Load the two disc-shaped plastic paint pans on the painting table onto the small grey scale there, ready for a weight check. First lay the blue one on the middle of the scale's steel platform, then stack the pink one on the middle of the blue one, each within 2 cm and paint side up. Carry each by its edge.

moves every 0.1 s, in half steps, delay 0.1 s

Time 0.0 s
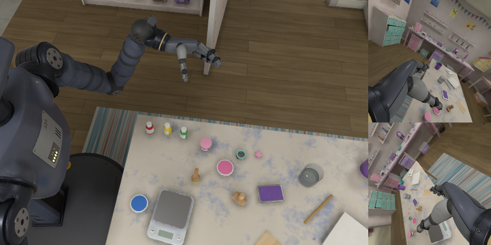C560 R491686260552530580567543439096t515488623i521606624m504606625r487607622l472604602e403726221 L515688403546536419412506452096t515512623i521394624m504394625r487393622l472396602e433744433

hold
Lm500502500
Li498500500m500519499r500511501l500502501
Li496500500m500544485r500542494l502524507
Li495500500m502555462r502563467l506554496
Lm502541456r503550448l507561468
Li498500500m502517469r502523457l505538455
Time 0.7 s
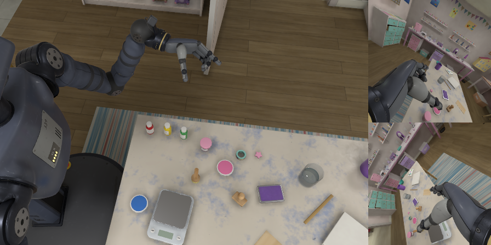C560 R491686260552530580567543439096t515488623i521606624m504606625r487607622l472604602e403726221 L515688403546536419412506452073t515512623i516395624m505453591r489457590l477451597e433744433

Ll501511465
Lm500501494l500500486
Lm500500496r500500498l501500497
R500494500 L500494500r500500498l501500498
R500482500e500482500 L500482500r500500498e500482500
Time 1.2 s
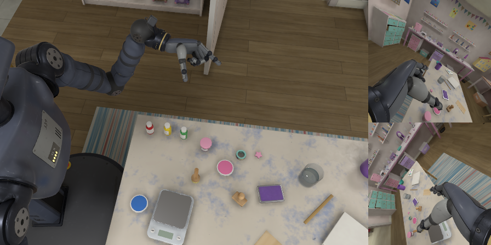C560 R491685260552530580567543439096t515488623i521606624m504606625r487607622l472604602e403725221 L515687403546536419412506452072t515512623i515395624m506456575r490461569l479462563e433743433

R500464500e500464500 L500464500r500500498e500464500
R500452500e501452498 L500450500l500500499e502452501
R500448500e504450495 L500448500e506452502
R500450500e503452497 L500452500r500499499l500499499e506454502
R500456500e501456498 L500456500e502458501
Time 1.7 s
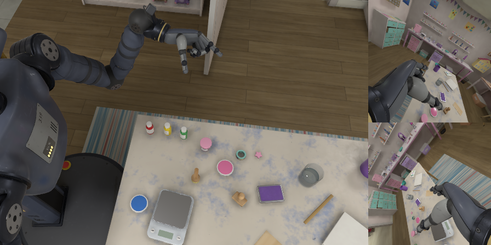C560 R491673260552530580567543439096t515488623i521606624m504606625r487607622l472604602e404713220 L515675403547536419412506452072t515512623i515395624m506456575r490461567l479462561e434732433

R500460500e497460501 L498460499r500499499e498460499
R500470500e495468507 L500468500e491464497
R500484500e495484509 L500484500e489478496
hold
hold
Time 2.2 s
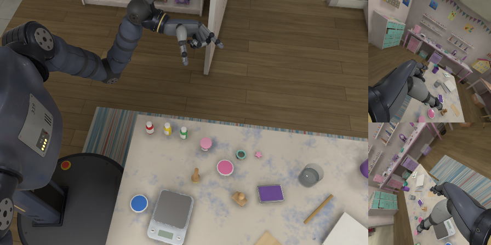C560 R491667260552530580567543439096t515488623i521606624m504606625r487607622l472604602e403707221 L515669403546536419412506452072t515512623i515395624m506456575r490460566l479461560e432725432

hold
hold
L498506493t500497501i500503501
L496514482502500501500t500489501i500511501
L492528463t500489501i500511501
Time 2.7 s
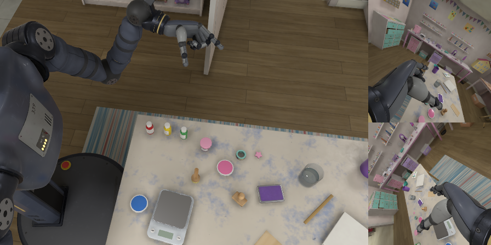C560 R491667260552530580567543439096t515488623i521606624m504606625r487607622l472604602e403707221 L515670401546537419412506452066t515508624i515399625m506456575r490460566l479461560e432726432

L489540449503502503500t500494500
R498500499 L482552434507502505500t500496500i500504500
L477560423509502505500t500496501i500506501m500500499r500500499l500500499
L472564418509502505500t500491501i500510501m500500497r500500497l500500498
L468562418509502505500t500499500i499500500m501500500r500500499l501500500
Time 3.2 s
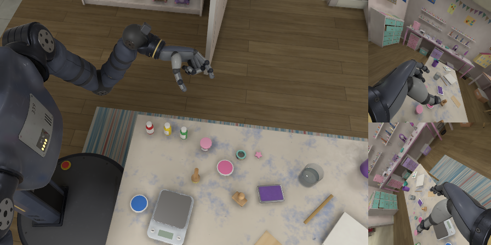C560 R491667260552531580567543439096t515488623i521606624m504606625r487607622l472604602e403707221 L510685384544543421411506454048t515497625i516412626m506456573r490460565l478461559e423733422

L465562419509504505500m500500501r500500501l500500501e454520475
L463562421510504508500l500500501e456514492
L460562424510504508500i500498500e455512484
L455560424511504506500e458510487
R500500500 L453562425510504508500e462508495
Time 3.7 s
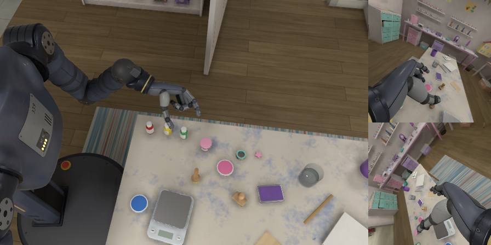C560 R491667260552530580567543439096t515488623i521606624m504606625r487607622l472604602e403707221 L499702363539553424410505457051t515498625i515408626m506456574r490460566l478461560e410737417

L451562429510502508500e461508490
L449562430510502508500e465504496
L446564431511504506500e465504491
L443564435512504507500e467504497
L442564438510504508500e470502495
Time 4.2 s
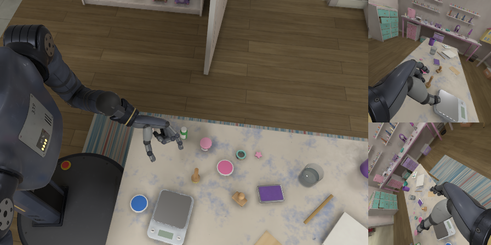C560 R491667260552530580567543439096t515488623i521606624m504606625r487607622l472604602e403707221 L485719344533562429409503460051t515498625i515408626m506456574r490460566l478461560e401739415

L440566442510504508500e464500493
L437568445508502507500e472500501
L436566449509502505500e470498502
L436568453509504505500e457498495
L442562462507502505500e450496490
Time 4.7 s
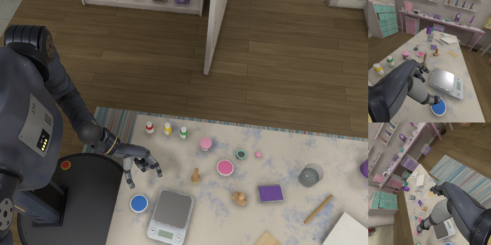C560 R491667260552531580567543439096t515488623i521606624m504606625r487607622l472604602e403707221 L468737330528570434408501462051t515498625i515408626m506456574r490460566l478461560e391739414

L449552471505502504500e457496495
L464536483e471498498
L479522492e483498500
L491512497
hold
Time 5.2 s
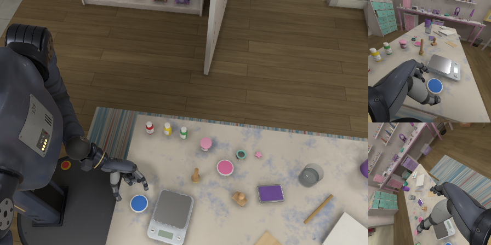C560 R491667260552530580567543439096t515488623i521606624m504606625r487607622l472604602e403707221 L459746325526572435407500463051t515498625i515408626m506456574r490460566l478461560e384738413

hold
hold
L506506496
L510514489502500501500
L518528479
L522538476t499497500i500503500
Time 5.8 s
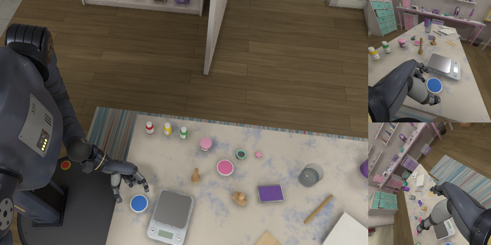C560 R491667260552530580567543439096t515488623i521606624m504606625r487607622l472604602e403707221 L461748324526572436407500463051t515498625i515408626m506456574r490460566l478461560e385739411

L514538484499500502500t499496500i500504500
L506532494t500496500
L500524500t500496500i500504500
L499518502t500497500i500504500e503498510
Lt500497500i500504500
